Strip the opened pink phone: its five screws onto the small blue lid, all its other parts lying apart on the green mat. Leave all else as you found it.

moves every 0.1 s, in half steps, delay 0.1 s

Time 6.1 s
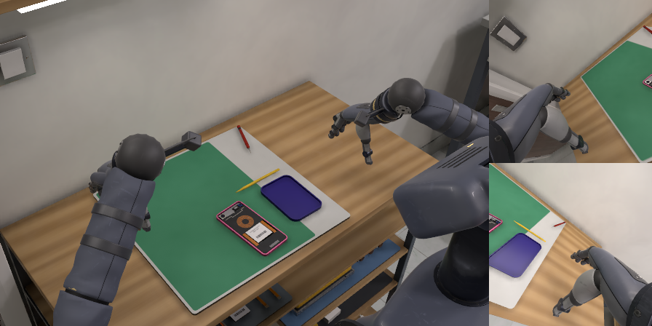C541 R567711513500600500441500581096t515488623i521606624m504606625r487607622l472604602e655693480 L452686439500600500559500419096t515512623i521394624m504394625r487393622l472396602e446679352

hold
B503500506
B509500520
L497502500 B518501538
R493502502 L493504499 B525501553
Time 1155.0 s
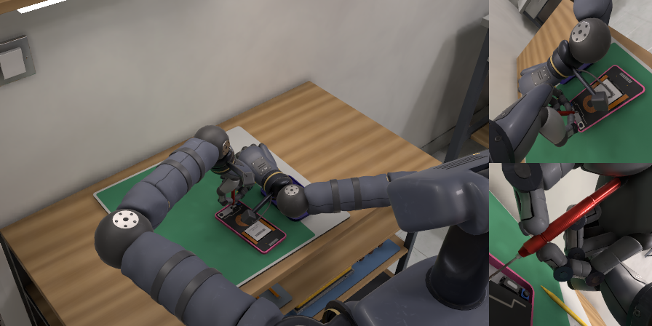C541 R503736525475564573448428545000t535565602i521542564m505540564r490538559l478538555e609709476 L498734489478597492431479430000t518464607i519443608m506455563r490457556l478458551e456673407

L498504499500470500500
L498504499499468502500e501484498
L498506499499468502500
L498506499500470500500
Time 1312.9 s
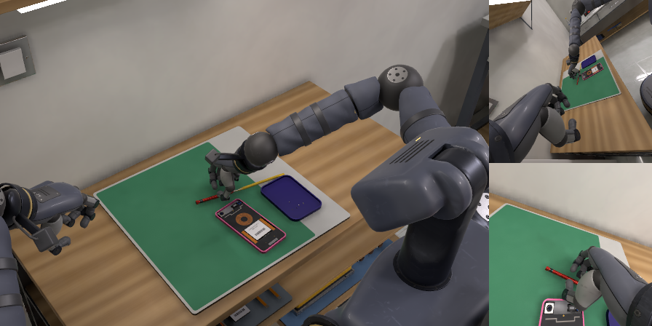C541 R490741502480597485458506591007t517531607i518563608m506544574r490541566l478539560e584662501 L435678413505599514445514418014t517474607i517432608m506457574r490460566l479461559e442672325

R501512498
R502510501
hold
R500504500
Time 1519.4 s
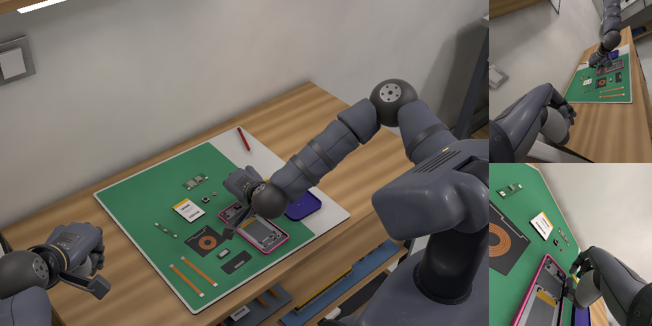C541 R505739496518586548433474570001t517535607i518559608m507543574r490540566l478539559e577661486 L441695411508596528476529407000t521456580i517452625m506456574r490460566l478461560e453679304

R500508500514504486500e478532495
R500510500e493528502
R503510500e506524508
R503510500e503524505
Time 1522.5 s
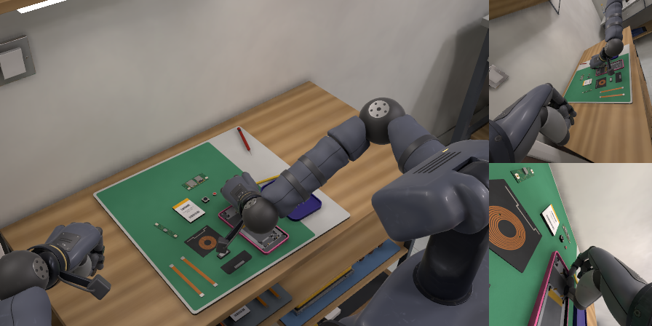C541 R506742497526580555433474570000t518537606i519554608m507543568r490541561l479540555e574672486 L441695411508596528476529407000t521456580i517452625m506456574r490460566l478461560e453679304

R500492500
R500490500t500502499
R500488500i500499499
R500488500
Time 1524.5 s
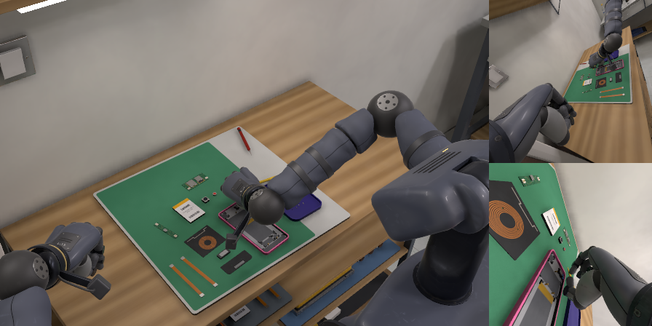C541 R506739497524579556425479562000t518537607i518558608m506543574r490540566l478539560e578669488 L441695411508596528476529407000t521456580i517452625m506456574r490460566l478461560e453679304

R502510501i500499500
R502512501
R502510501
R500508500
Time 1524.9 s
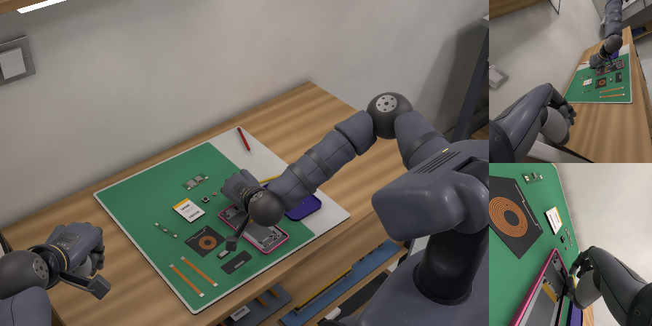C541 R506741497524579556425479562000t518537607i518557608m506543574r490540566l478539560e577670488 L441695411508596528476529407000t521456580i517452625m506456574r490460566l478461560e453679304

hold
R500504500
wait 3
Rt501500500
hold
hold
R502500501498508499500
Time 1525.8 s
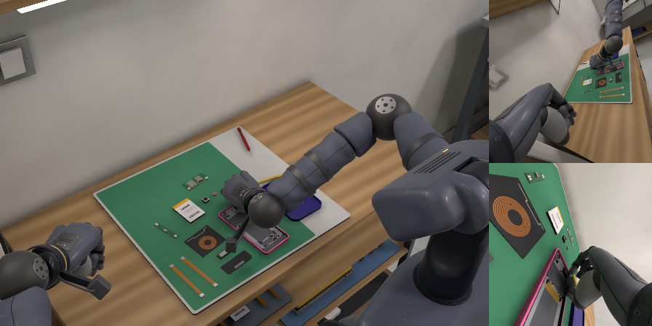C541 R506742497524579556425479562000t517537606i518557608m506543574r490540566l478539560e577671488 L442695411508596528476529407000t521456580i517452625m506456574r490460566l478461560e453679304

R502500501498516499500
R500500500498518499500
R500500500498518499500
hold
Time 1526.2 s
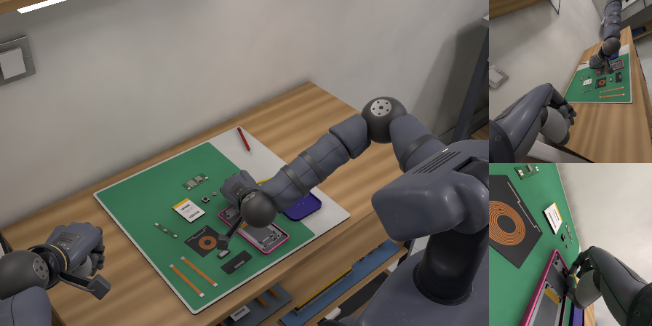C541 R506742497531580552432481570000t518537606i518557608m506543574r490540566l478539560e575672487 L441695411508596528476529407000t521456580i517452625m506456574r490460566l478461560e453679304

R500502500500504500500
Re497494497
R500504500
hold
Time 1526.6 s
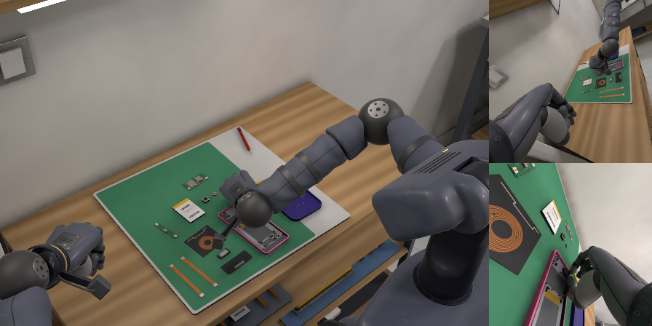C541 R506742497533580550434481573000t517537606i518557608m506543574r490540566l478539560e573672486 L442695411508596528476529407000t521456580i517452625m506456574r490460566l478461560e453679304

hold
Rt501499501
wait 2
R500502500t501503500i501495500
hold
Rt500504500i500495500
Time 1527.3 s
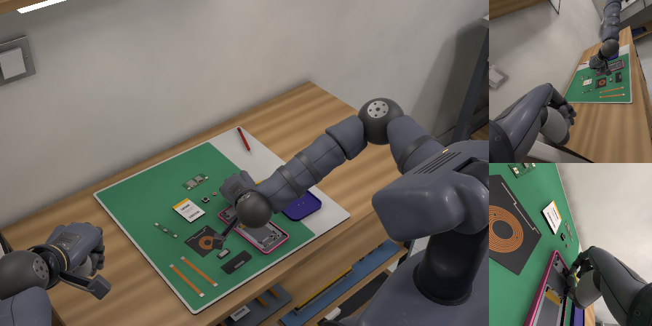C541 R506742497533580550434481573000t517538606i519555608m506543574r490540566l478539560e573672485 L442695411508596528476529407000t521456580i517452625m506456574r490460566l478461560e453679304

Rt500500499i500499499
Rt501503497i501497497m500500498r500500498l501500498
Ri501496496m500500497r500500497
Rt501504498i501495497l501500497
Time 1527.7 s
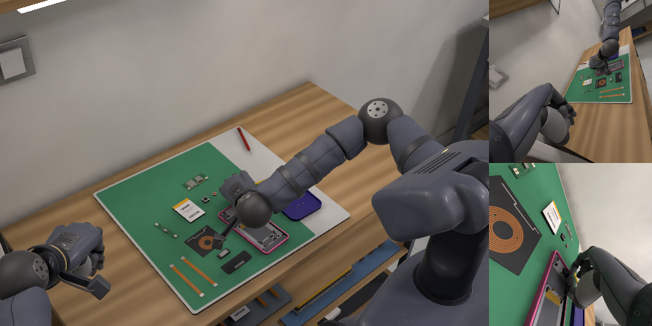C541 R506742497533580550434481573000t517538606i519555608m506543573r490540565l479539559e573672485 L441695411508596528476529407000t521456580i517452625m506456574r490460566l478461560e453679304

Rm501500497r500500497
Ri501496498m500500497r500500497l500500497
Rm500500497
Rm500500497r500500497l500501498
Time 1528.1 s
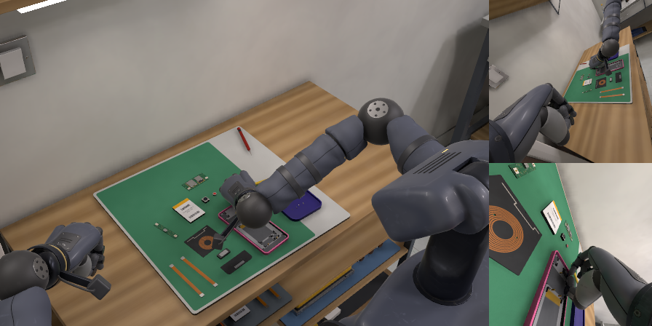C541 R506742497533580551434481573000t517538606i519555608m506543569r490540561l479539555e573672486 L442695411508596528476529407000t521456580i517452625m506456574r490460566l478461560e453679304

Rm500500497l500501498
hold
Rm500501498r499501498l500501498
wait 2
Rm500501499r500501499l500501499
R500500500
hold
R502498501
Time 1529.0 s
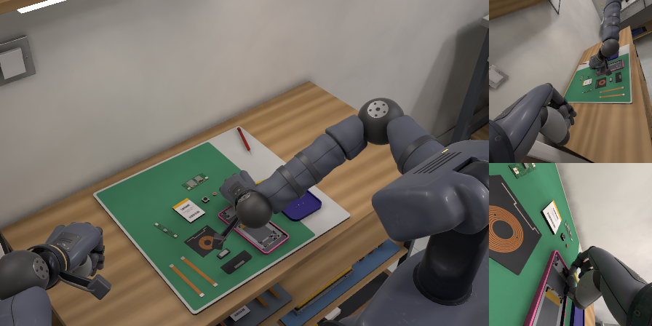C541 R506742497533580550434481573000t517538606i519555608m506545564r490542557l478542551e573672485 L441695411508596528476529407000t521456580i517452625m506456574r490460566l478461560e453679304

R502496501
Ri500496498r500501500
R500496500t501502500i500497499m500499501r500501501l501499501
R500494500m500499502r500500502l501499502
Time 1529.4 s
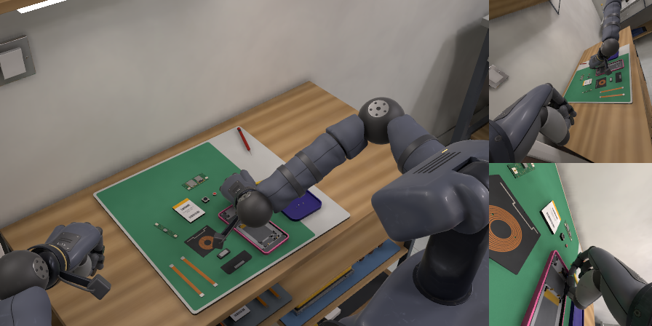C541 R506741497533580550434481573000t517538606i519555608m506545564r490542557l478542551e573672486 L441695411508596528476529407000t521456580i517452625m506456574r490460566l478461560e453679304

R500492500m500499503r500499502
R500492500t500502499r500499502l500499502
R500490500
R500490500
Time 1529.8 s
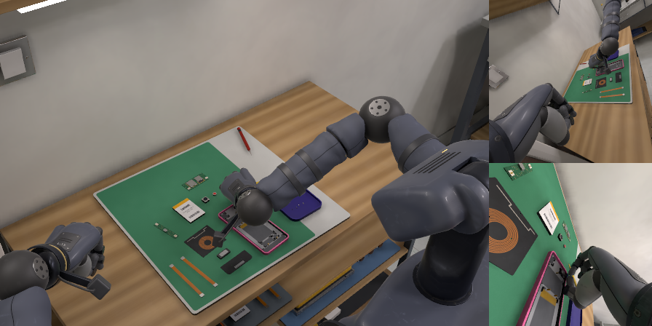C541 R506740497533580551434481573000t518538607i519555608m506544567r490541559l479540554e573671486 L441695411508596528476529407000t521456580i517452625m506456574r490460566l478461560e453679304

R500492500
hold
hold
hold
R492498509
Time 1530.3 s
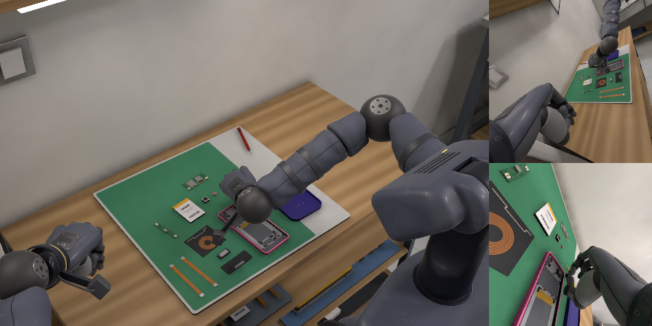C541 R506738497533580551434481573000t518538607i519555608m506544567r490541560l478540554e574670486 L441695411508596528476529407000t521456580i517452625m506456574r490460566l478461560e453679304

R483496520
R472496534
R463500545e484506492
R459500549e482506490
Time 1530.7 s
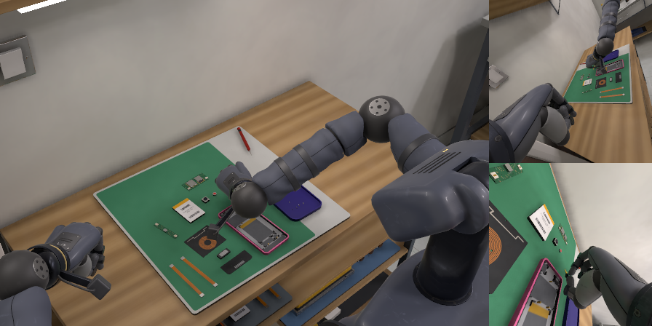C541 R502738501533580550434481573000t517538607i519555608m506544567r490541560l478540554e573671485 L441695411508596528476529407000t521456580i517452625m506456574r490460566l478461560e453679304

R460500548e482510490
R469506537t500503498m500500501e484514492
R481514523t500504498i500496498e489514494
R491516511i500497498m500500499
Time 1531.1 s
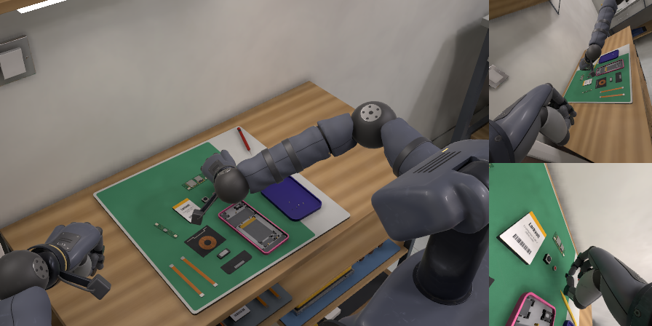C541 R494739511533580550434481573000t517538606i519555608m506544567r490541560l478540554e568674483 L441695411508596528476529407000t521456580i517452625m506456574r490460566l478461560e453679304

R497514503t501503498m500501500
R500512500
R500510500m500500501
Rt500502499
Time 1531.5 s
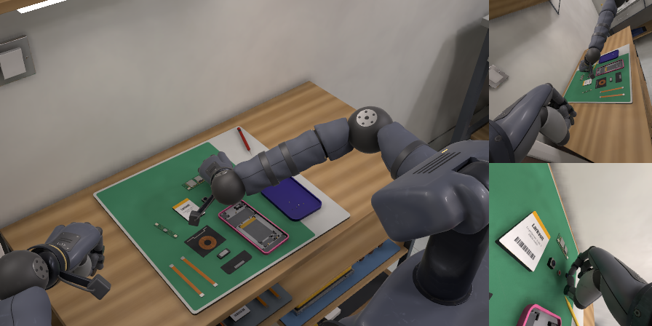C541 R493742512533580550434481573000t517538606i519555608m506544567r490541560l478540554e567675482 L441695411508596528476529407000t521456580i517452625m506456574r490460566l478461560e453679304

hold
hold
Rt500501499i500498499
Rt501500500i500501500
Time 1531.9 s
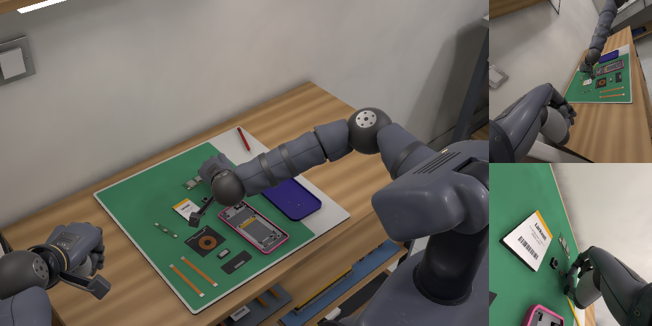C541 R493742512533580551434481573000t517539606i519555608m506544568r490541560l478540554e567676482 L441695411508596528476529407000t521456580i517452625m506456574r490460566l478461560e453679304

Rt500496501i499505501m500500501r500500501
Rl500500501
Rm500500501
Rt500499500
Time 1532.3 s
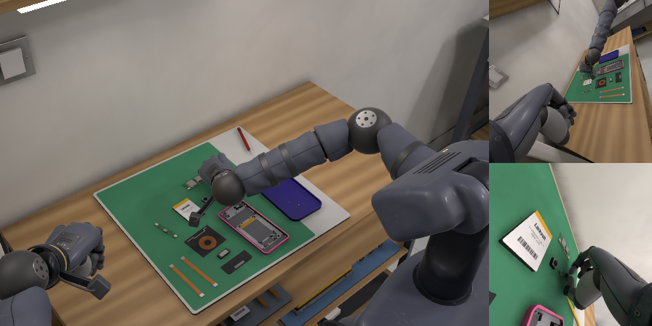C541 R493742512533580551434481573000t517537606i518558608m506544568r490541560l478540554e567676482 L441695411508596528476529407000t521456580i517452625m506456574r490460566l478461560e453679304

Rm500500502r500500502l500500502
Ri500500499
Rm500500502r500500502
Rm500500502r500500502l500500502
R500496500m500500502r500500502
R500492500m500500502r500500502
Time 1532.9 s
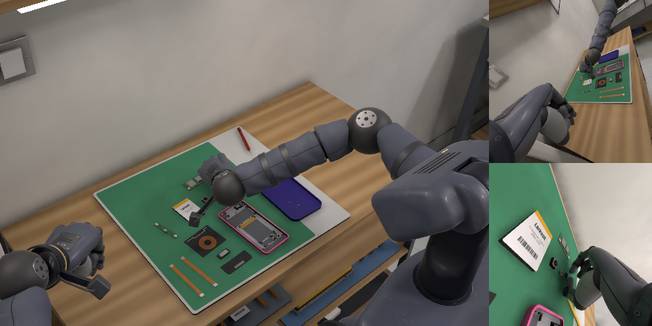C541 R493742512533580551434481573001t517535606i518559608m506544571r490541563l478540557e567676482 L441695411508596528476529407000t521456580i517452625m506456574r490460566l478461560e453679304

R500488500m500500502l501500501
R503484500m500500502r500499501
R503484500r500499501
R500492500l500499501
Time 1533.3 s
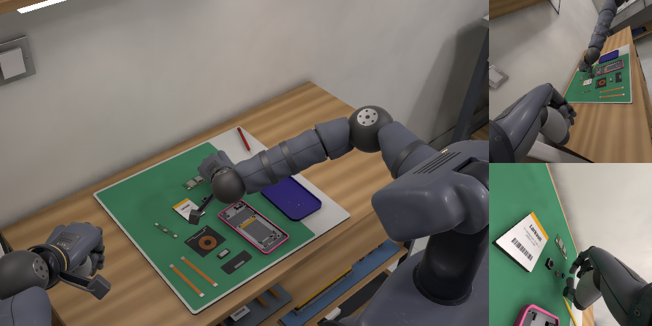C541 R493740512532580551434481573001t517535606i518559608m507543573r490541565l479540559e568674483 L441695411508596528476529407000t521456580i517452625m506456574r490460566l478461560e453679304

hold
hold
hold
R517488473496498505500t500501500i500499500
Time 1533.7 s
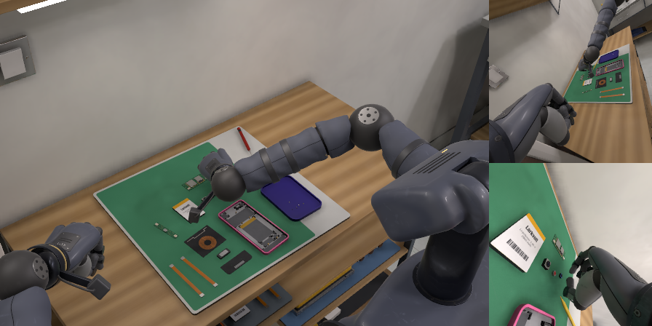C541 R493739512533580551434481573001t517535606i518559608m507543574r490540566l478539560e568674483 L441695411508596528476529407000t521456580i517452625m506456574r490460566l478461560e453679304

R535478446494498508500t501505498i501495498m500500499r500500498l501500498e533470517
R541480438492498509500t500501499i500498499m499500500r499500500l501500500e531472516
R537492440491498508500t501505497i501495497m500500498r500500498l500501498
R530500452492498506500t500499501i500500501m500500501r500500501l500500501
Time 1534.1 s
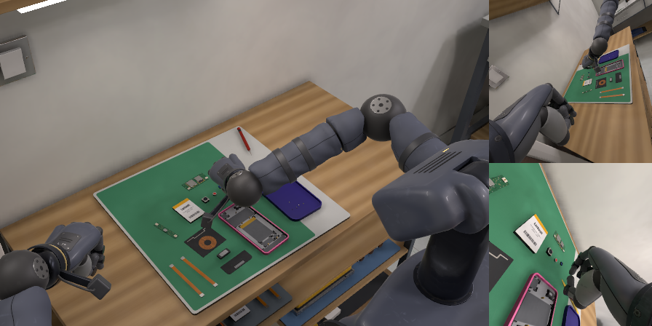C541 R500736501527584547434480572000t518538605i519556607m506543573r490540565l479539559e573670485 L442695411508596528476529407000t521456580i517452625m506456574r490460566l478461560e453679304

R522506464495500503500t500502499i500497499m500500499r500500499l500500499
R513514477496500502500t499497502i499503502m500500502r500500502l500500501
R505518491r500500501
R503512500500500500500
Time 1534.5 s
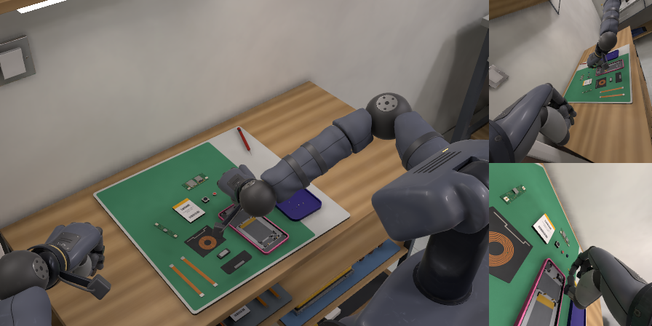C541 R503738494524586544434481573000t518538605i519556607m506543573r490540565l478539559e577670487 L441695411508596528476529407000t521456580i517452625m506456574r490460566l478461560e453679304

R500504500t500499501
hold
hold
hold
R500508500
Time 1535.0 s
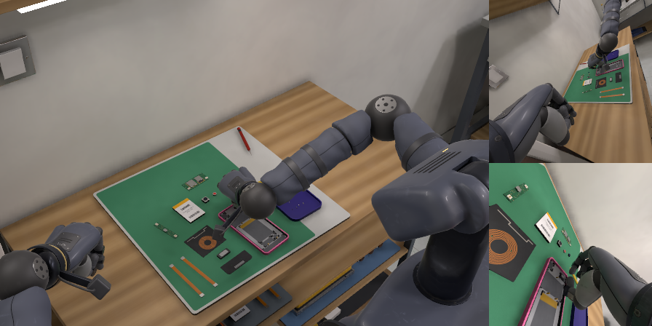C541 R503739494524586545434481573000t517537606i518557608m506543574r490540566l478539559e576671487 L441695411508596528476529407000t521456580i517452625m506456574r490460566l478461560e453679304

R498514499
R498514499
R500510500
R502506501
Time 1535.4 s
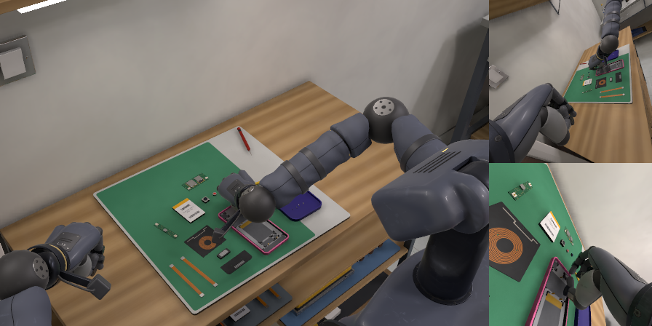C541 R503741494524586544434481573000t517537606i518557608m506543574r490540566l478539559e576672487 L441695411508596528476529407000t521456580i517452625m506456574r490460566l478461560e453679304

R502504501
R500504500
hold
hold
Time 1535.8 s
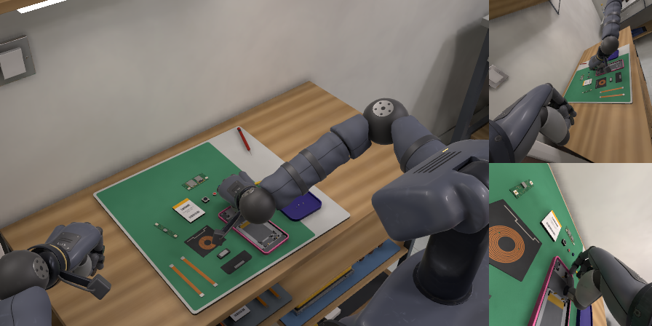C541 R503742494524586545434481573000t517537606i518557608m506543574r490540566l478539559e576673487 L442695411508596528476529407000t521456580i517452625m506456574r490460566l478461560e453679304

R500502500
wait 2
Rt500505500i500495500
hold
Rt500499500
Rt500501498i500499499
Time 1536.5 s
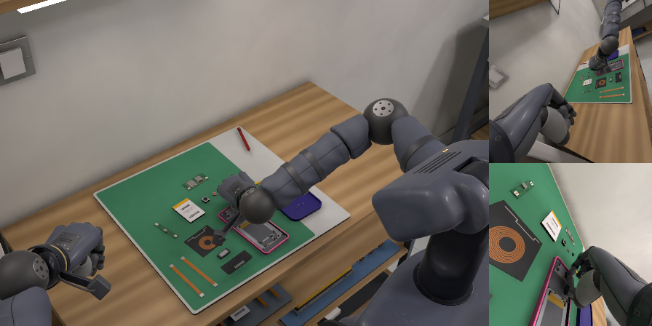C541 R503742494524586545434481573000t517538607i519555608m506543574r490540566l478539559e576673487 L442695411508596528476529407000t521456580i517452625m506456574r490460566l478461560e453679304

Rt501504497i501497498m500500498r500500498l501500499
Rt501506497i501497498m500500497r500500497l501500497
Rm500500497
Rm500500497r500500497
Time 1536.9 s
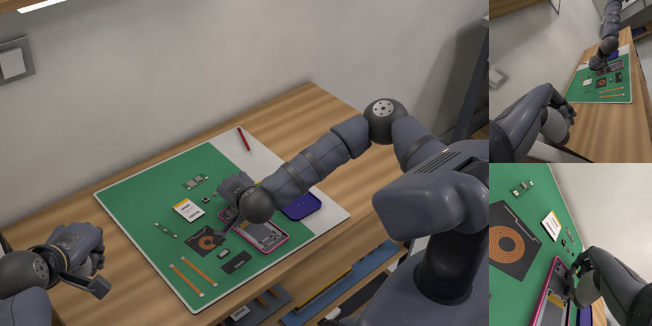C541 R503742494524586545434481573000t517538607i519555608m507543572r490540564l479539557e576673487 L442695411508596528476529407000t521456580i517452625m506456574r490460566l478461560e453679304

Rm500500497r500500497l500500498
Rm500500497l500500498
Rm500500497r500500497l500501498
hold
Rt501505498m500500497r500501498l501501498
hold
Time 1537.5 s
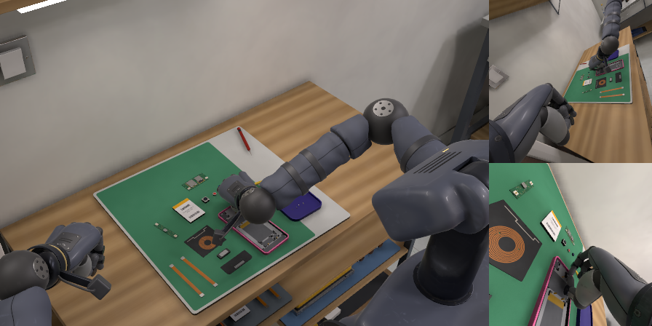C541 R503742494524586545434481573000t517538607i519555608m507544567r490540559l479540554e576673487 L442695411508596528476529407000t521456580i517452625m506456574r490460566l478461560e453679304

Rm500500497r500501498l500501498
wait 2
R500502500m500501499r499501499
R500500500
hold
R500498500
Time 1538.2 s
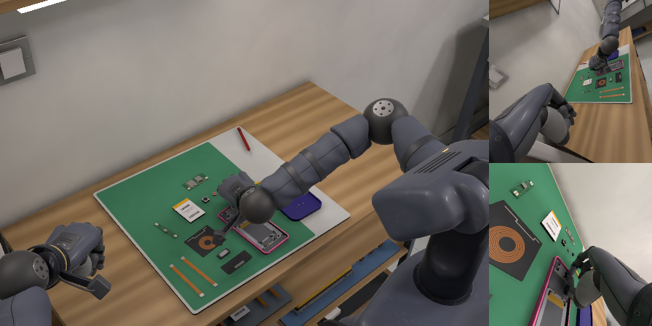C541 R503742494524586544434481573000t517538607i519555608m507544563r490542557l478542552e576673487 L441695411508596528476529407000t521456580i517452625m506456574r490460566l478461560e453679304

Re497492497
R502496501t501504498r500501500
R500494500t501502499i500498499m500500502r500501501l500500501
R500494500m500500503r500500502l500499502
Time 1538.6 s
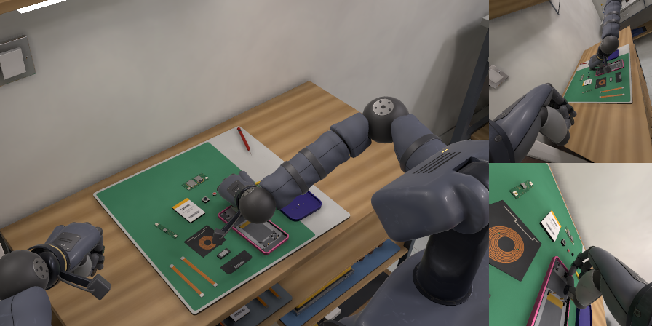C541 R503741494524586545434481573000t517538607i519555608m507544563r490542557l478542552e576672487 L441695411508596528476529407000t521456580i517452625m506456574r490460566l478461560e453679304

R500494500t500503499i500498499m500500503r500499502
R500492500m500500503r500499502l501499502
R500490500t500502499i500498499
Rt500502499m500500501l501500500
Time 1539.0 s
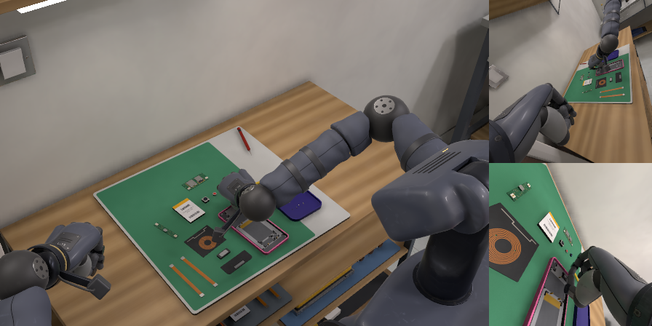C541 R503740494524586545434481573000t518540606i519554607m507544567r490541559l478540554e576671487 L441695411508596528476529407000t521456580i517452625m506456574r490460566l478461560e453679304

Rt500503499i500497499m500500499r500501499
Rt500503499m500500498l500500499
R500496500496490499500t500501499i500499499m500500499
R500492500490476497500t500496500i499503500m500499503r500499503l500500502
